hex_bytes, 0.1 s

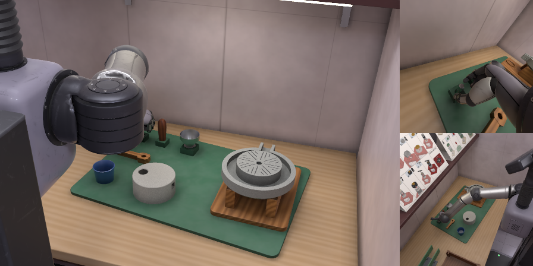R -158 713 1205, -4 91 42, 99 -1 10, 19, tips 12 17 105, 13 62 105, 5 37 62, -8 34 56. Base. Camera 764, 1 52 86, 100 -2 0

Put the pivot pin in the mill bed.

800800800800800800D7F800800800800800800800800800800800800800800800
